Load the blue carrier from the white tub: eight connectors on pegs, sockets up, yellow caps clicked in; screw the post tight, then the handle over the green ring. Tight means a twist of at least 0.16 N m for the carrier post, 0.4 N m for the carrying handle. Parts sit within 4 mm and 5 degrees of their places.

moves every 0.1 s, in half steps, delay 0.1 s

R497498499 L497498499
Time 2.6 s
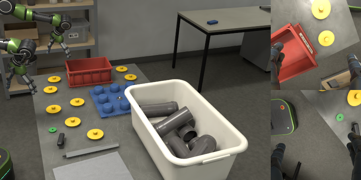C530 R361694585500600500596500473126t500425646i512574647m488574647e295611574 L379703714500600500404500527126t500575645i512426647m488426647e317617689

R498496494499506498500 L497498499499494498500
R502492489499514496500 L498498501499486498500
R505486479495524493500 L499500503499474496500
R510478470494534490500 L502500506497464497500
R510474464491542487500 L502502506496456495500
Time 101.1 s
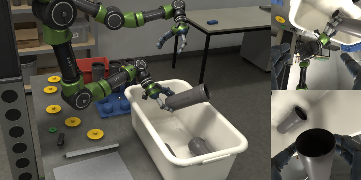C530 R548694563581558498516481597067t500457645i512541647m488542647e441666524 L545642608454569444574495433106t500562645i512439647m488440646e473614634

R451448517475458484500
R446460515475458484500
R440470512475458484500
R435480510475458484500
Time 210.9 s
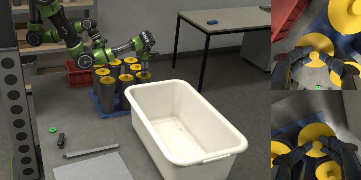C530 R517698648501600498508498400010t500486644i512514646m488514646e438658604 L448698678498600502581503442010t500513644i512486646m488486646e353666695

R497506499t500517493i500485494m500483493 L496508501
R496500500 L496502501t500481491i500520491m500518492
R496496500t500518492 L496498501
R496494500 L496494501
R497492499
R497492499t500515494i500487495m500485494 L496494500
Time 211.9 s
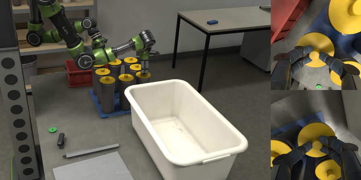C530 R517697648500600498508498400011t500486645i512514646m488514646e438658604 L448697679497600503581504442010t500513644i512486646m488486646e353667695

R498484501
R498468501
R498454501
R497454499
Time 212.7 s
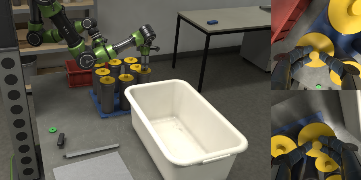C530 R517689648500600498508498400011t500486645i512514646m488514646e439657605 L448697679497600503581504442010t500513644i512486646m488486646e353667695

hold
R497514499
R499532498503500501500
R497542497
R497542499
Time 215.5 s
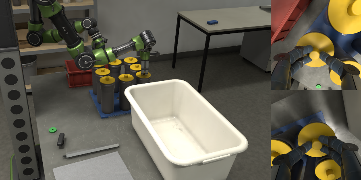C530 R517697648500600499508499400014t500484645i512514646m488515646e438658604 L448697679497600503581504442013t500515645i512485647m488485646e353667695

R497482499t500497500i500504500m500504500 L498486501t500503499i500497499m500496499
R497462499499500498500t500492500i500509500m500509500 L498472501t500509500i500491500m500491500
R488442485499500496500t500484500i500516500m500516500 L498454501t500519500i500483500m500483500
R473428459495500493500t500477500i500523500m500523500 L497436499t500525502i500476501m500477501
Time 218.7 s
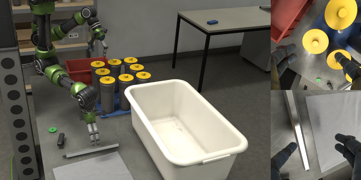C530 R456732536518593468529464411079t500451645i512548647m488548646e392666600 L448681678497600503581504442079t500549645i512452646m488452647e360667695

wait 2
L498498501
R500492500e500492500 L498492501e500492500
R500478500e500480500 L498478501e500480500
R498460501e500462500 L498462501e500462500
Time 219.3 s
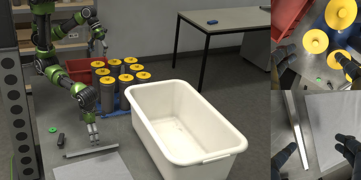C530 R456732535517593468529464412079t500451645i512548647m488548646e392666600 L448681678497600503581504442079t500549645i512452646m488452647e360667695

R498444501e498450501 L498444501e504450499
R498432501e498444501 L498430501e508444499
R498432501e498442501 L498432501e506444500
R498438501e500444500 L498436501e504444499
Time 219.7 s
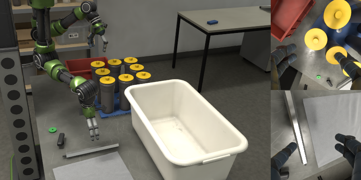C530 R456723535517593468529464412079t500451645i512548647m488548646e392659600 L448672678497600503581504442079t500549645i512452646m488452647e361660695

R498442501e500444500 L498444501e500444500
R498444501e500444500 L498444501e500444500
R497442499e500444500 L497444499e500444500
R497442499e500444500 L496442500e500444500
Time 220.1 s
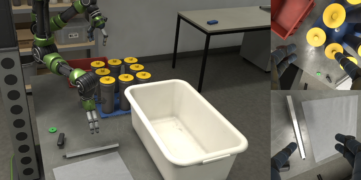C530 R456712536517593468529464411079t500451645i512548647m488548646e392648600 L448662679497600503581504442079t500549645i512452646m488452647e361649695

R497444499e500444500 L496444500e500444500
R498444501e500444500 L496444501e500444500
R498448501e500444500 L498448501e498444501
R498456501e500444500 L498456501e494444500
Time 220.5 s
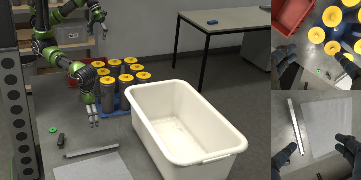C530 R456705535517593468529464412079t500451645i512548647m488548646e392642600 L448654678497600503581504442079t500549645i512452646m488452647e361642695

R498470501e500458500 L498470501e494458500
hold
R498494501
hold
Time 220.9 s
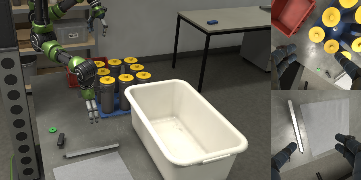C530 R456700535517593468529464412079t500451645i512548647m488548646e392634600 L448650678497600503581504442079t500549645i512452646m488452647e360635695

hold
R495520504501500502500t500496500i500504500m500504500
R491544505503498503500
R489576511506498504500
R485598512507498506500
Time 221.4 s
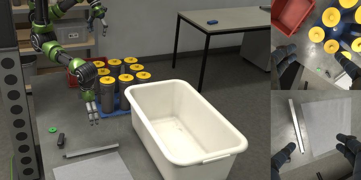C530 R456704536516593469530465411085t500448645i512551647m488551646e392634599 L448649679497600503581504442079t500549645i512452646m488452647e360635695

R483614517509498507500
R481622518510498509500
R479622519510496509500
R477616519510496509500
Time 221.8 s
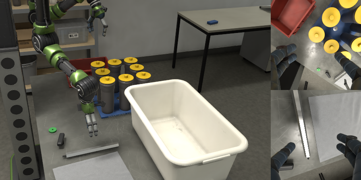C530 R453722538513596473532471410087t500447645i512551647m488551646e395635597 L448649679497600503581504442079t500549645i512452646m488452647e360635695

R479600519507496508500
R483578517507498506500
R487548511
hold
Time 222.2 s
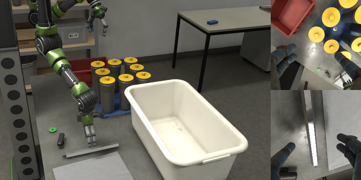C530 R450738541509597478535476410087t500447645i512551647m488551646e400635591 L448649678497600503581504442079t500549645i512452646m488452647e360635695

hold
hold
hold
R499516498t500509500i500491500m500491500
R501534497500502500500t500513500i500488500m500487500
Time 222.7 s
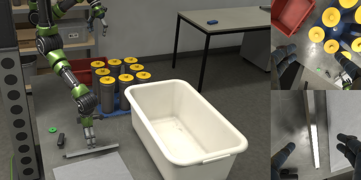C530 R450740542509597478535477409087t500447645i512551647m488551646e401635590 L448649679497600503581504442079t500549645i512452646m488452647e360635695

R500550496t500513500i500488500
R500554496t500512500i500488500m500488500
R499552498i500493500m500493500
R499544498t500507499i500495499m500494499
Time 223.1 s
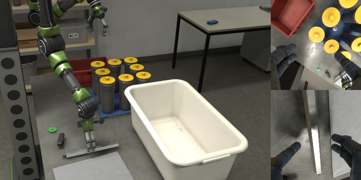C530 R450748541508597478535477409058t500462645i512537647m488537646e406635585 L448649678497600503581504442079t500549645i512452646m488452647e360635695

R498530501t500503500i500497500m500497500
Rt500504500i500495500m500495500
Rt500506500i500495500m500495500
Rt500516497i500487498m500487498
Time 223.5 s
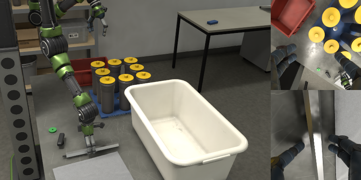C530 R450752541508597479535477409048t500468644i512533646m488533646e408634582 L448649679497600502581504442079t500549645i512452646m488452647e360635695

Rt500523493i500481496m500482496
Rt500496502i500501501m500502501
R499500498t500497504i500503502m500504502
Rt500502501i500497500m500498500
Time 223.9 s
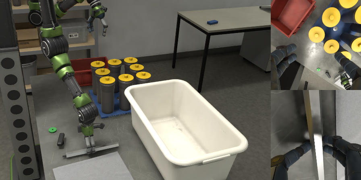C530 R450753541508597478535477409026t500480643i512523646m488523645e409634582 L448649678497600503581504442079t500549645i512452646m488452647e360635695

Rt500514495i500486496m500486496 L496500501
Rt500521490i500479493m500479493
Rt500519491i500483494m500483495
Rt500519492i500482494m500482495
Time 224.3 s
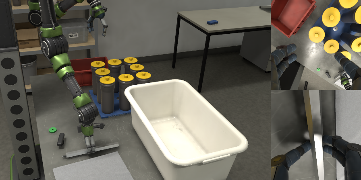C530 R450753541508597478535477409020t500484642i512521645m488521645e409634582 L448649679497600503581504442079t500549645i512452646m488452647e360635695

hold
Ri500481494m500482494
Ri500481493
hold
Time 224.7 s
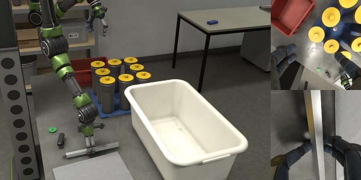C530 R450753541508597478535477409019t500485642i512521646m488521646e409634582 L448649678497600503581504442079t500549645i512452646m488452647e360635695

hold
R498482501
R498464501
R498444501
R498436501
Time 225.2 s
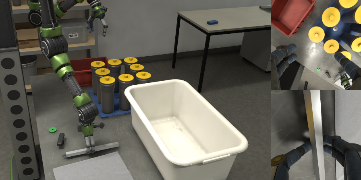C530 R450750541508597478535477409019t500484642i512521646m488521646e406635585 L448649678497600503581504442079t500549645i512452646m488452647e360635695

R496448501
R498468501
hold
hold
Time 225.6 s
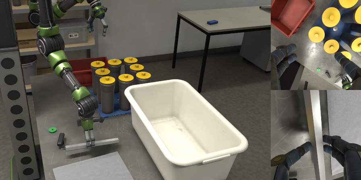C530 R450743541508597478535477409019t500484642i512520646m488521646e403635588 L448649678497600503581504442079t500549645i512452646m488452647e360635695

hold
hold
Rt500517493m500481493
R498492501499500498500 L500498500t500496500i500505500m500504500
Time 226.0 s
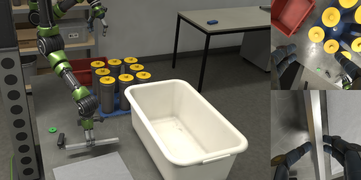C530 R450743541508597478535477409019t500484642i512520646m488521646e403635588 L448649678497600503581504442079t500549645i512452646m488452647e360635695

R502470495494496496500 L515492494500502500500i500503500m500503500
R506442487488492492500 L537482484499502498500t500487499i500510500m500510500
R509408479481486490500 L563470474499504498500t500497500i500503500m500502500
R514382475475482486500 L584462463497506497500t500488499i500511499m500510499
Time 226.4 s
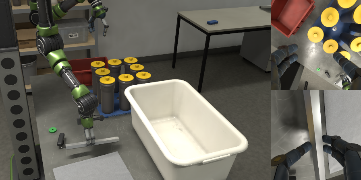C530 R451739540510597476536474410019t500484642i512520646m488520646e401635590 L450649677497600503581504442071t500544645i512456646m488456647e363635694

R515364473471480485500 L597454458497506497500t500504500i500498500m500498500
R515354473470478484500 L604450453497506497500m500498500
R513350473469478486500 L604448453499506496500
R516350475469478486500 L598450454499506496500
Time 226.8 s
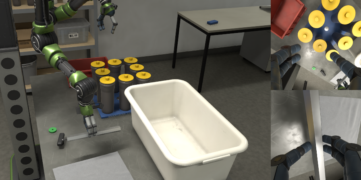C530 R454720536520591464542459419019t500484643i512520646m488520646e392634599 L465642671498600501579502439064t500541645i512460646m488459647e380633692

R520350475469478486500 L583456460
R527352477468476484500 L565464469497504497500
R543358483466474485500 L540476480
R558368490465474486500
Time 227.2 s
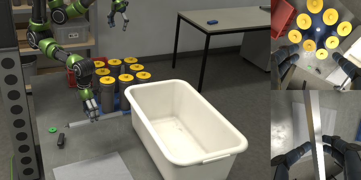C530 R458693531534581452549442435019t500484643i512520646m488520646e385633606 L481635664499600501578501437069t500544645i512457646m488457647e398627688

R583386504463472487500 L504494499
R599404518461470487500
R610422535461468487500
R610436548461466487500
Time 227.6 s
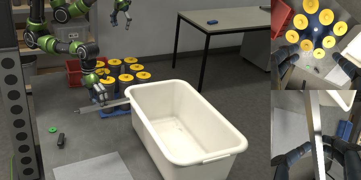C530 R472675531547568443553427457019t500484643i512519646m488520646e383633602 L483634663500600500577500436069t500544645i512457646m488457647e399627687

R605446560461466487500
R597452568461466487500
R587454576460466485500
R576456580462466485500
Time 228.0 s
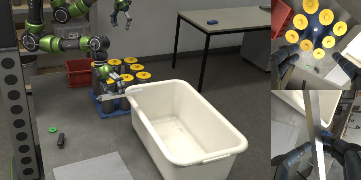C530 R489667540561552440554417483019t500483643i512519646m488520646e382633596 L483634663500600500577500436069t500544645i512457646m488457647e399627687

R566458584462466485500
R559460587462466485500
R551462588463466482500
R543464590463464482500
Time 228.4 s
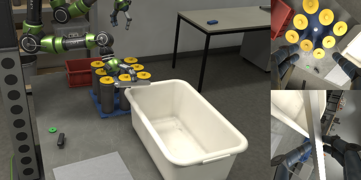C530 R501660553575534443547413511019t500483643i512519646m488520646e381633592 L483634663500600500577500436069t500544645i512457646m488457647e399627687

R533464590463464482500
R525466587466466483500
R514474563474476489500
hold
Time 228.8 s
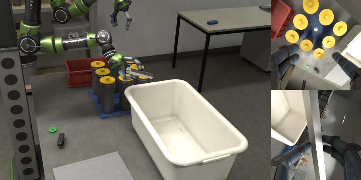C530 R507655567587516454535414536019t500483643i512519645m488520646e378632588 L483634663500600500577500436069t500544645i512457646m488457647e399627688

R501492515495494498500
hold
hold
hold
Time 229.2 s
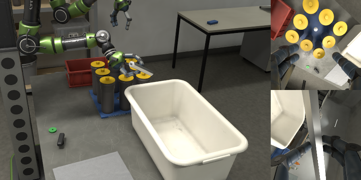C530 R508653570589513457532415541019t500483643i512519645m488520646e378632587 L483634663500600500577500436069t500544645i512457646m488457647e399627688

hold
hold
R496496500 L495498504
hold
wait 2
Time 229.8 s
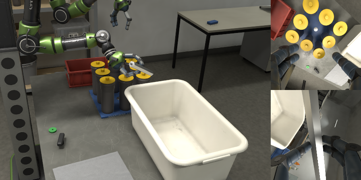C530 R508653570589513457532415541019t500483643i512519645m488520646e378632587 L483634663500600500577500436069t500544645i512457646m488457647e399627688

hold
R498488529489488494500
R499480554479478489500
R497472576469468486500t500517493m500482492
R492470580466464483500
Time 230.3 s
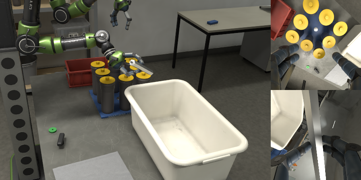C530 R508652573591509460528416546019t500483643i512519645m488520646e377632586 L483634663500600500577500436069t500544645i512457646m488457647e399627688

R487470582466462483500
R480472583466462483500
R477474584466462485500
R473476585466462485500
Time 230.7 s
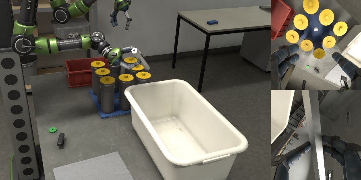C530 R507648586598495479511425565019t500483643i512518645m488519645e373630581 L482634663500600500577500436069t500544645i512457646m488457647e399627688

R470478589466462483500
R465480593466462483500
R463484598464462484500
R459488599464462484500
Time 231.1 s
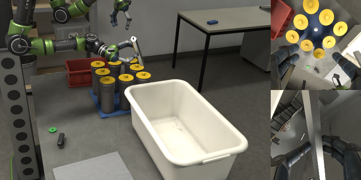C530 R503644601599485501490438578018t500483643i512518645m488519645e369628575 L482634663500600500577500436069t500544645i512457646m488457647e399627688

R456494603466462483500
R452500604466462485500
R448508604468462484500
R443514603468460484500
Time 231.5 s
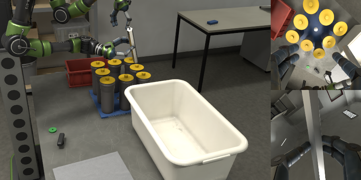C530 R495643619594480527466458584018t500483643i512518645m488519645e371627567 L482634663500600500577500436069t500544645i512457646m488457647e399627688

R438522601470458484500
R436530600472458483500
R433542599472456483500
R437554597471458485500
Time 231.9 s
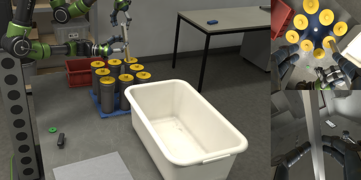C530 R487646634585478548448474581018t500483643i512518645m488519645e373627563 L482634663500600500577500436069t500544645i512457646m488457647e399627688

R449574595469458491500
R464592591467462498500
R489600582464466505500
R509596569462470512500
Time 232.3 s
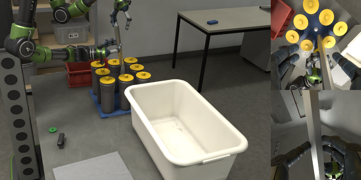C530 R478657650571483569429490570018t500483643i512518645m488519645e378628563 L482634663500600500577500436069t500544645i512457646m488457647e399627688

R522572556465476514500
R523546543473480513500
R515522527482488509500t500518493i500485494
R507508512
